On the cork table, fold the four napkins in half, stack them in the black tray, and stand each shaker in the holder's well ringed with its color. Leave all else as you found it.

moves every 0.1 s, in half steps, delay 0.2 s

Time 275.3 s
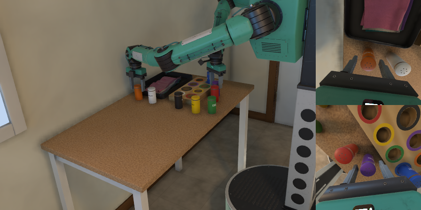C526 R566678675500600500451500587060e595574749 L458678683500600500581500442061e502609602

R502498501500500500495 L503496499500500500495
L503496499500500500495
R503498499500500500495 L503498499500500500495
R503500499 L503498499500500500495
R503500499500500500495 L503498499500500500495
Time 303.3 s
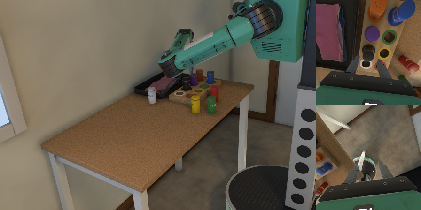C526 R615645758500600500582500557061e704566770 L527663692500600501581501441054e505616600

L444488473
L432488467
L427488463500500500503e482476461
L429490464
L430492466
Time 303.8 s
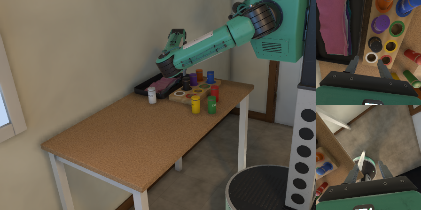C526 R615645758500600500582500557061e704566770 L511660685500600501581501441061e501612591

L432500467
L432506467
L430512466
L426516465500500500503
L430520464
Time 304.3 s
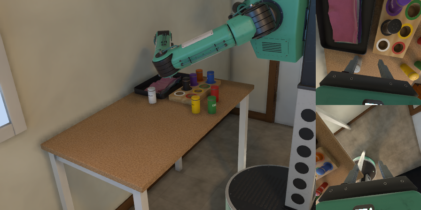C526 R615645758500600500582500557061e704566770 L494661677500600501581501441061e499609582

L440518468
L455514478
L470510484
L486504492
L495500496
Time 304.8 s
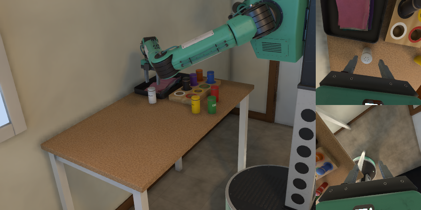C526 R615645758500600500582500557061e704566770 L478666670500600501581501441064e499608578

hold
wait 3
L503504497
L503510497498498499500
L503518497
L502522496
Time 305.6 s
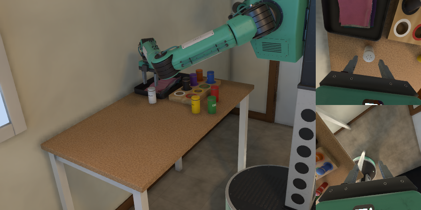C526 R615645758500600500582500557061e704566770 L477667669500600501581501441064e499609578

L502526496
L502526496
L501526498
L501526498
L501522498
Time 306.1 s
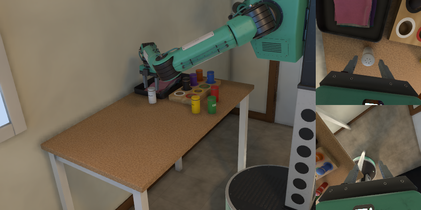C526 R615645758500600500582500557061e704566770 L478674669500600500581500442064e500612578

L501516498
hold
L501500498
L501498498500500500495
hold
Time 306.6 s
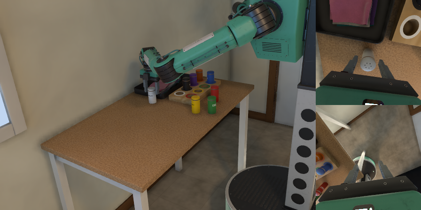C526 R615645758500600500582500557061e704566770 L478678669500600500581500442064e501613579

hold
hold
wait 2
L501498498500500500495
hold
L501498498500500500495
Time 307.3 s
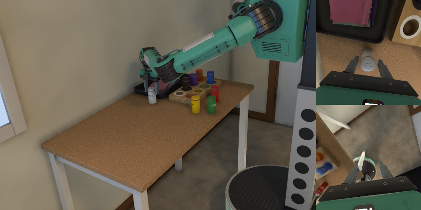C526 R615645758500600500582500557061e704566770 L478678669500600500581500442054e501613579

hold
L501498498500500500495
hold
L501498498502500501495
hold
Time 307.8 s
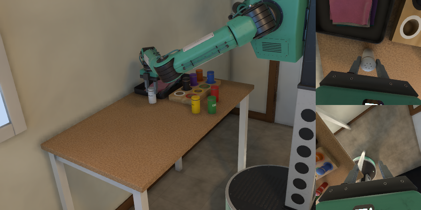C526 R615645758500600500582500557061e704566770 L477678669500600499581500442041e501613579

L500498496500500500495
hold
hold
hold
L503488499
L503474499
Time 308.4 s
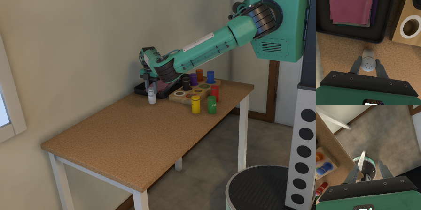C526 R615645758500600500582500557061e704566770 L477678669500600500581500442041e501613579

L503458499e490478498
L505450498
L506454496
L508466497
L517480501
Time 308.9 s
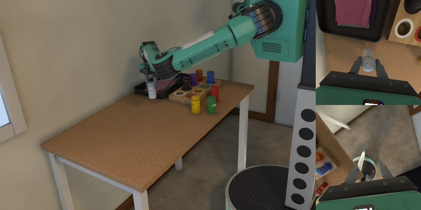C526 R615645758500600500582500557061e704566770 L478668669500600500581500442041e499609578

L529492504
L545498507
L561498510
L574498511
L582498513
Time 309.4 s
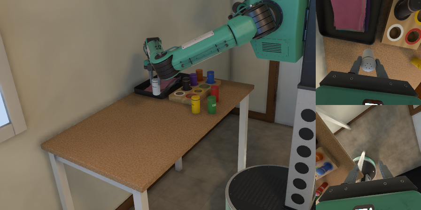C526 R615645758500600500582500557061e704566770 L488666671500600500581500442041e499610578

L584498514503500499500
L581498515
L574500511
L566500510
L547498508
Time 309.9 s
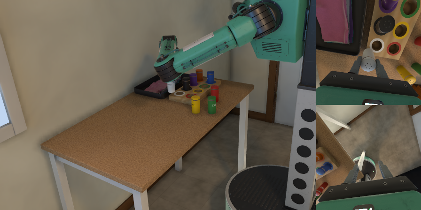C526 R615645758500600500582500557061e704566770 L510666675500600500581500442041e501614582

L531498503
L515502500
L505504498500502500500
L499506497
L499506497
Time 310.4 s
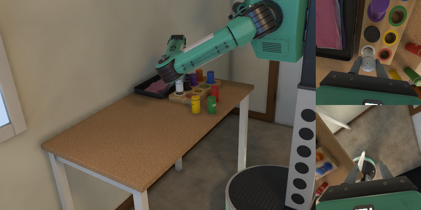C526 R615645758500600500582500557061e704566770 L516667677500600500581500441041e502616584

hold
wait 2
L502500496
L502502496
L500504496
L499506497
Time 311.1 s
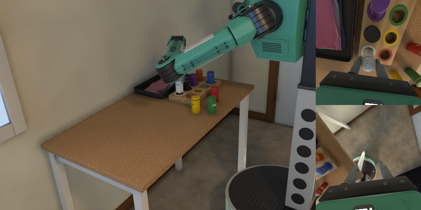C526 R615645758500600500582500557061e704566770 L516668677500600500581500441041e503617584

L499508497
L501510498
L501510498
L501510498
L501512498
